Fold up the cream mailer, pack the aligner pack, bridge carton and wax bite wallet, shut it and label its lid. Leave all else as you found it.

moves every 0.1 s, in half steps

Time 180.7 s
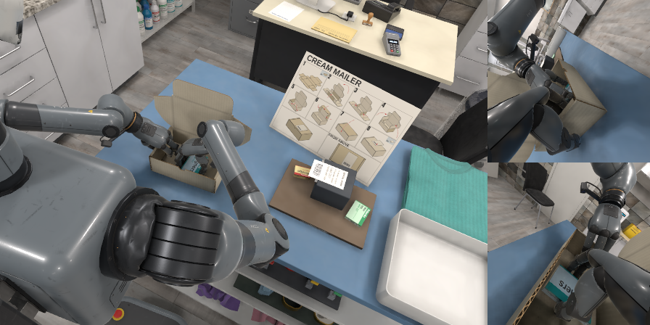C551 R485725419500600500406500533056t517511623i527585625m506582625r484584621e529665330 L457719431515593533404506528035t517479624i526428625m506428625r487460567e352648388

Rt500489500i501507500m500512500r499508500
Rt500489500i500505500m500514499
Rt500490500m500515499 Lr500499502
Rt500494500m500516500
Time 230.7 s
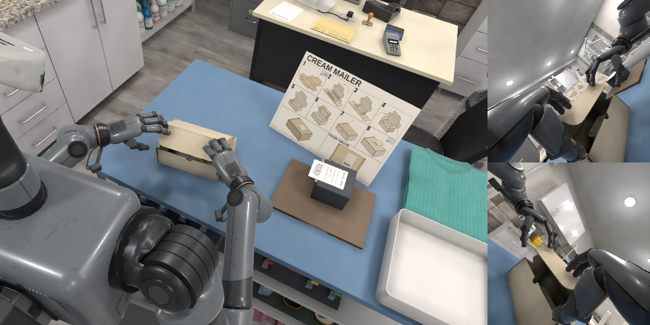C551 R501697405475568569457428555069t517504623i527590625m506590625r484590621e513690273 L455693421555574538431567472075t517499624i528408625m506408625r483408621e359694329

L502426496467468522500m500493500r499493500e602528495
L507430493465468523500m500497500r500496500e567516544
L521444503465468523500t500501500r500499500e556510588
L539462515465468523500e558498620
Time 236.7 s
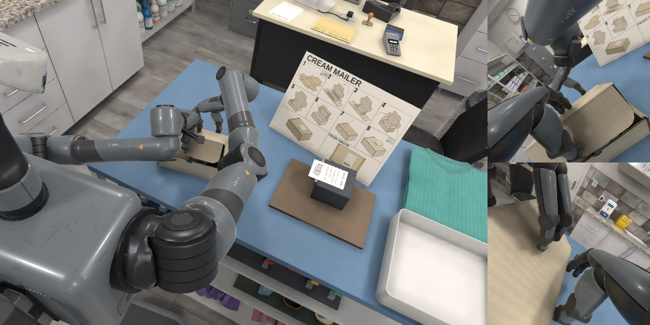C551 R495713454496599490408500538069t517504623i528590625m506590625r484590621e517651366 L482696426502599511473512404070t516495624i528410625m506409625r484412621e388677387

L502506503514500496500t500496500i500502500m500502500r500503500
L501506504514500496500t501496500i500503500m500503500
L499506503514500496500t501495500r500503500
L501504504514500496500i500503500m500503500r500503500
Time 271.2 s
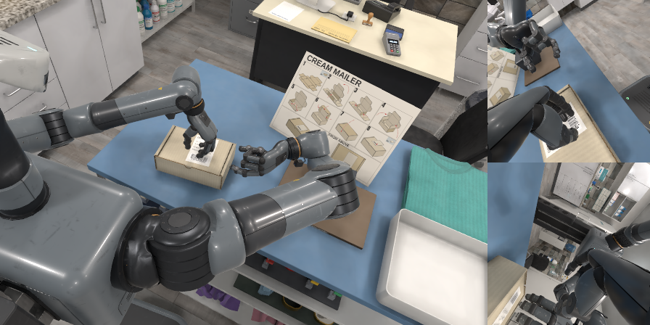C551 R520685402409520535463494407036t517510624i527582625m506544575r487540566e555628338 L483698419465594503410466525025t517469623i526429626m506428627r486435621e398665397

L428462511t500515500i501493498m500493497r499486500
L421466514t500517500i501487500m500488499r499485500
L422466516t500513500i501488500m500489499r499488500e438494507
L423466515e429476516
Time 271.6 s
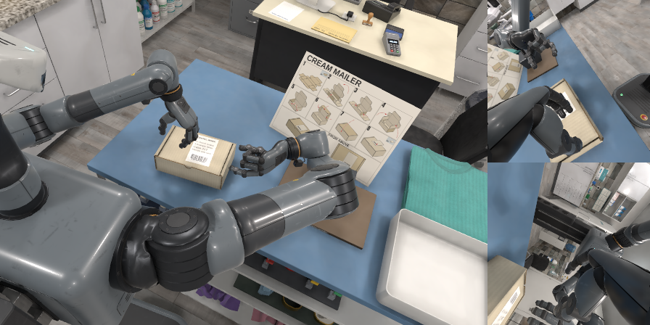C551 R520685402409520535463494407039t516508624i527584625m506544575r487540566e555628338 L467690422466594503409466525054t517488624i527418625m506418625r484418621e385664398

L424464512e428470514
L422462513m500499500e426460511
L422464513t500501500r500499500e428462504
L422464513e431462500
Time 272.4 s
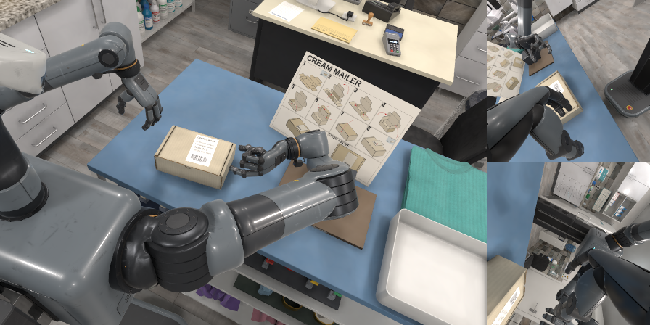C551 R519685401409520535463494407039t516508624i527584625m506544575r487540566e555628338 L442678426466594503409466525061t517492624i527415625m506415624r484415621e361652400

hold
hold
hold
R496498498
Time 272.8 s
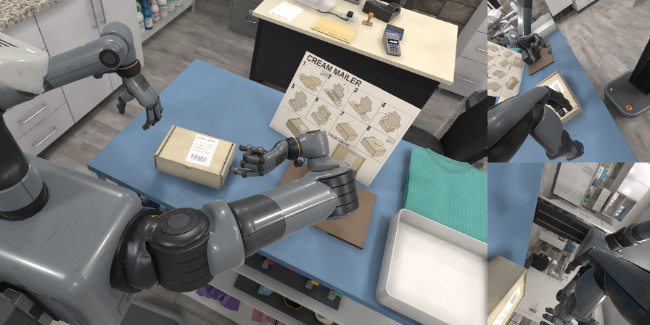C551 R520685402409520535463494407039t516508624i527584625m506544575r487540566e555628338 L442678426465594502409466525061t517492624i527415625m506415624r484415621e361652400

R495498496
hold
hold
hold
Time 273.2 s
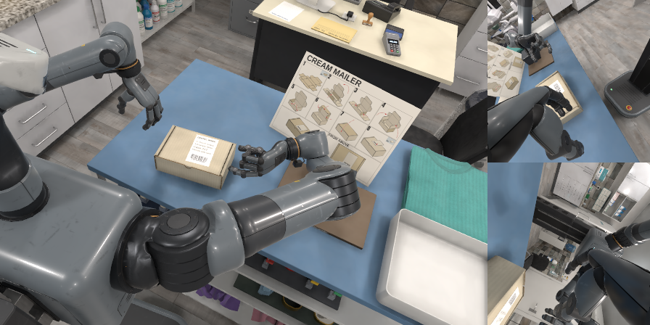C551 R519685401409520535463494407039t516508624i527584625m506544575r487540566e556627337 L442678426465594502409466525061t517492624i527415625m506415624r484415621e361652400

hold
hold
hold
hold
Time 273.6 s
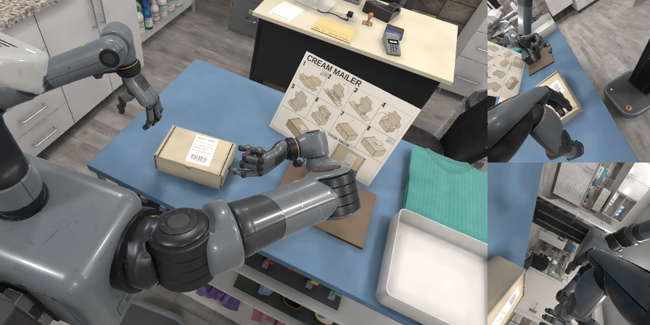C551 R519685401409520535463494407039t516508624i527584625m506544575r487540566e555627337 L442678426465594502409466525061t517492624i527415625m506415624r484415621e361652400

hold
hold
hold
hold
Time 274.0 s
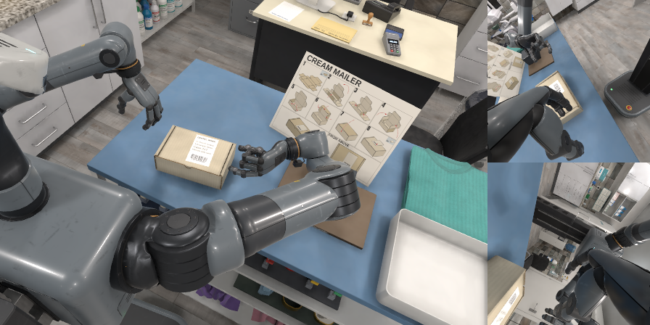C551 R519685401409520535463494407039t516508624i527584625m506544575r487540566e555627337 L442678426465594503409466525061t517492624i527415625m506415624r484415621e361652400

done
